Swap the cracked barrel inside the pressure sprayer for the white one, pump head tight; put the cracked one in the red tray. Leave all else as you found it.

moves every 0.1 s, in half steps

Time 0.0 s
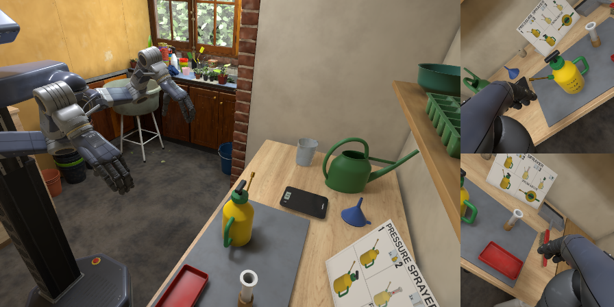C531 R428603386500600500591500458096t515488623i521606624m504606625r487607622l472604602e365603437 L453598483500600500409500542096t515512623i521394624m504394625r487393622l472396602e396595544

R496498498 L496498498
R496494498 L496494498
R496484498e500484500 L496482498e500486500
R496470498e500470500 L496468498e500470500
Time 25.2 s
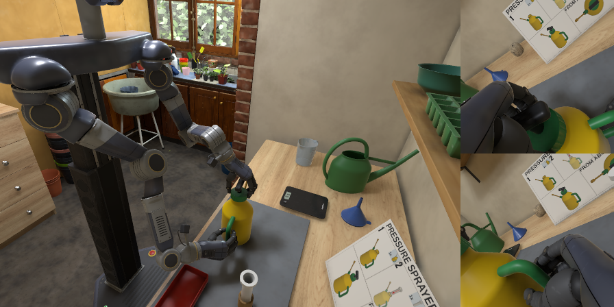C531 R509680412541521589591500458018t515530625i521564625m504564625r487565622l473566609e441614420 L519651435499600499401499515058t515491625i521417626m504419625r487425622l473423609e464630506

L498496499503468499500t501502500i500497500m500497500r500496500l500496500
L498476499502516501500t501503500i500496500m500496500r500495500l500495500
R497498501r501499499 L497448501500560500500t501508500i500492500m500492500r500487500l500488499e512488532
L497432501500592500500t500513500i500487500m500486500r500481500l500483496e522480549
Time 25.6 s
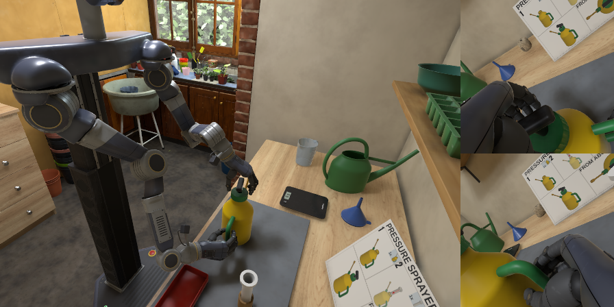C531 R509680412541521589591500458018t515530625i521564625m504564625r487564622l473566609e441614420 L519645434500600500402500522067t515495625i522411626m504413625r487418622l472415610e467628507

L497432501500610500500i500490500r500483500e538470554
L497450501500616500500t500505500l500493497e545462552
Rr500499500 L497478501500616500500l500497499
L498494499500616500500
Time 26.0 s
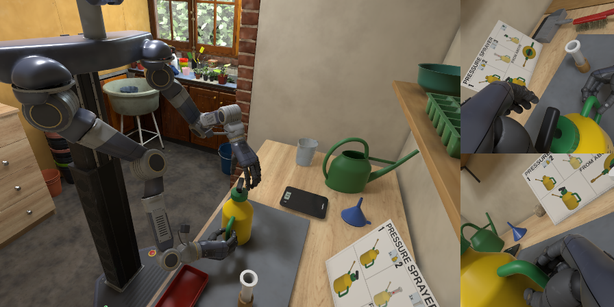C531 R509680412541521589591500458018t515530625i521564625m504564625r488564621l473566609e441614420 L519636435499600501453499588088t515505625i522401626m504402625r487402622l472402605e476621518

L497498497498618499500
L496498498497618501500
L496498498499616502500
L497498497499616502500
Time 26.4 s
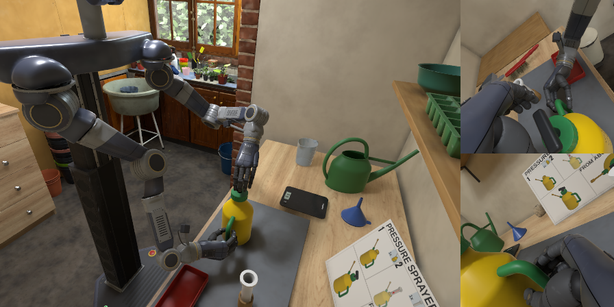C531 R509680412541521589591500458018t515530625i521564625m504564625r488564621l473566609e441614420 L519636435500600501539499592088t515505625i522401626m504402625r487402622l472401605e490609516

Rr500499500 L497500497499616502500m500501500
L497516497500616500500t500492500i499509500m500509500r500508500l500507503
L497542497500616500500t500489500i499511500m500512500r500511500l500510504e540446408
L496562498500608500500t500490500i500510500m500512500r500511500l500510503e524458410
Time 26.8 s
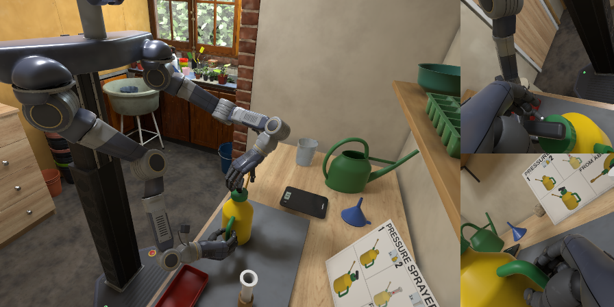C531 R509680412541521589591500458018t515530625i521564625m504564625r488564622l473566609e441614420 L519640434500600501596500527073t516498625i521409626m504410625r487409622l472407608e502596499

L496570498498596499500t499490500i500510500m500506500r500511500l500508501e509474414
L496552500500566500500t499492500i500504500m500505500r500505500l500506500
L497520501501528498500t500498500i500504500m500504500r500504500
Lt501494500i500503500m500502500r500503500l500503500
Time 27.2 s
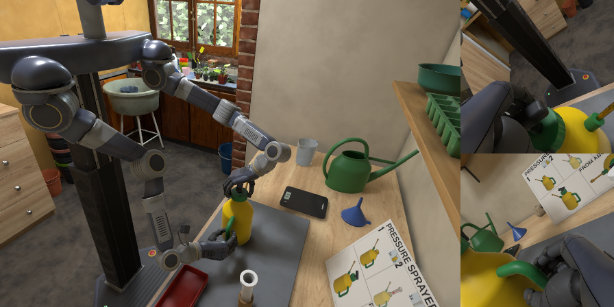C531 R509680411541521589591500458018t515530625i521564625m504564625r488564622l473566609e441614420 L519651434500600500597500478059t515491625i521415626m503417625r487418622l472417609e503592486

Lt501478497i500512499m501506499
Rr499500500 Lt502462492i500520497m501510498
L497500501500500500500t503461491i500522497m501511498
Rr500501500 L497500501500492500500t502464491i499523496m500514497r500503500l500503500
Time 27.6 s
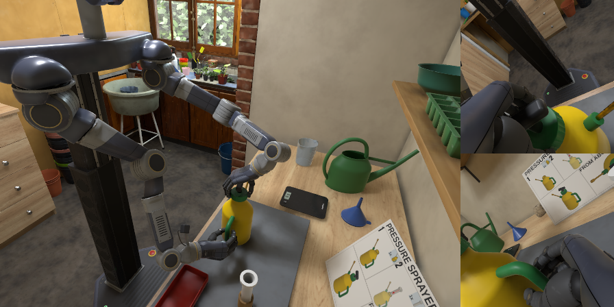C531 R509680412541521589591500458018t515530625i521564625m504564625r487563622l473566609e441614420 L519651434500600500597500478055t515487625i521416626m504417625r487420622l472418609e503592486

L497500501500456500500t502469493i499520497m500513498r500504500l500504500
L497500501498418499500t503475495i499517498m500511498l500504500
L497500501498396499500t503480497i499514499m501509499e477548584
L499500502500386500500t503486498i499511499m501508499
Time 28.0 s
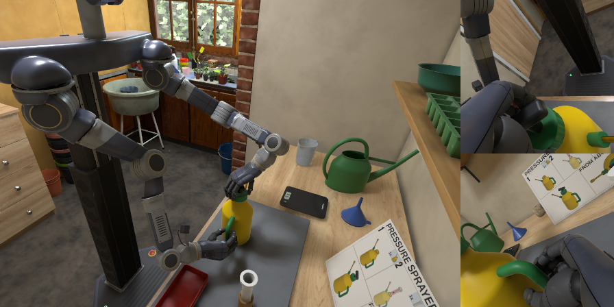C531 R509680412541521589591500458018t515530625i521564625m504564625r487564622l473566609e441614420 L519651434500600500595500530056t514488624i521416625m504417625r487424622l472423609e500600499

L499500502500384500500t502489499i499509499m500507499
L497500501500382500500t502491499i500508499m500506499e430566581
Rr500499500 L497500501500382500500i500509499
L497500501501384498500t503487499i500510500m500507499
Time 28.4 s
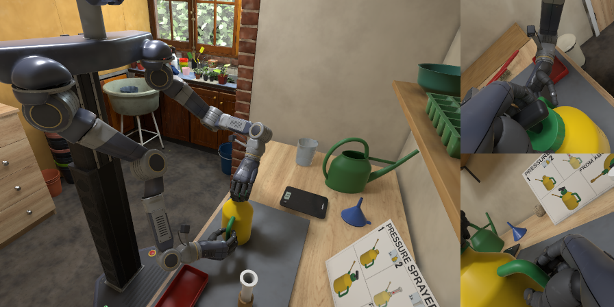C531 R509680412541521589591500458018t515530625i521564625m504564625r487565622l473566609e441614420 L519651434499600501536500593057t514489624i522417625m504418625r487424622l472423609e485614516

L497500501501384498500t503485499i499510500
L498500499500382500500t503484499i499511500
L498500499500382500500t503483498i499511499
L498498499501384498500
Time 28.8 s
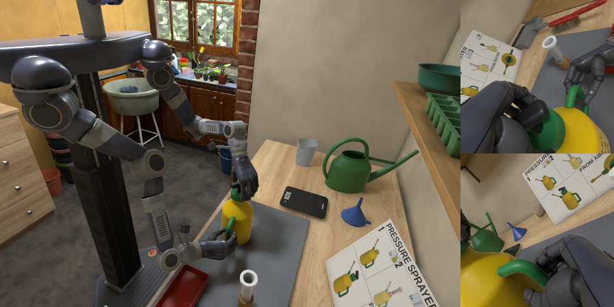C531 R509680412541521589591500458018t515530625i521564625m504564625r487565622l473566609e441614420 L519651434499600500451499587056t515489624i521417625m504418625r487424622l472423609e466627516

Rr500498499 L498498499501386498500
L498500499501388498500t502487499i499508499m500505499e495512452
L498500499501394498500t500495500i500503500m500501500
Rr501498500 L498498499501406498500t500501500i500499500m500499500r500499500l500499500
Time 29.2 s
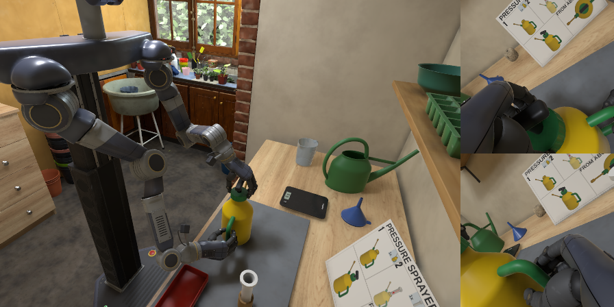C531 R509680412541521589591500458018t515530625i521564625m504564625r487565622l473566609e441614420 L519651434499600499402499521057t515490624i521417625m503419625r487424622l472423609e462631506

L498496499503442499500t500502500i500497500m500497500r500497500l500497500
L498490499503484499500t501502500i500496500m500496500r500496500l500496500
Rr500498499 L498462499500536500500t501503500i500495500m500495500r500495500l500495500
L497434501500580500500t501511500i500489500m500489500r500483500l501487499e514490539
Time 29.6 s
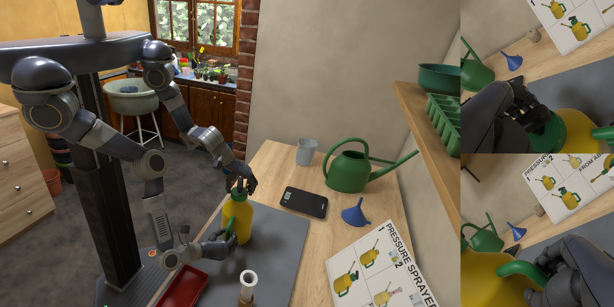C531 R509680411541521589591500458018t515530625i521564625m504564625r488564622l473566609e441614420 L519647434499600500400500508065t515493624i521413625m503414625r487420622l472419609e466629503

L497430503500604500500t500513500i500489500m500487500r500482500l501485497e526480551
L497440501500614500500t500509500r500486499e537472551
L498464499500616500500l499494497e541468546
Rr500499500 L498488499500616500500l499495498e546462540
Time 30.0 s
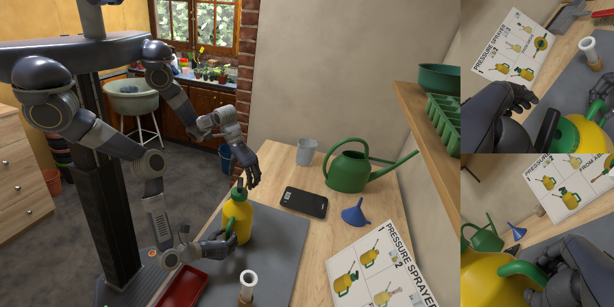C531 R509680412541521589591500458018t515530625i521564625m504564625r488563621l473566609e441614420 L519635434500600501439499579088t515505624i521402625m503402625r487402622l474406607e473624513

L498498499500616500500t500499500
L498498499497616501500
L496498498497616501500m501500500
Rr499500500 L496500498499616502500
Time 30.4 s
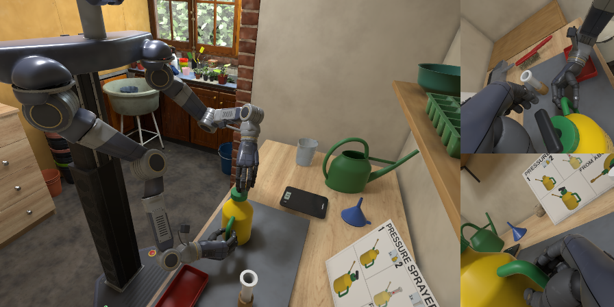C531 R509680412541521589591500458018t515530625i521564625m504564625r488563622l473566609e441614420 L519635434500600501524499597087t515504624i521402625m504401625r487401621l472402605e486613516

L496500498499616502500
L496502498500616500500
L496524498500616500500
Rr501500500 L496548498500614500500t500496500i500505500m500504500r500505500l500503502e538446412
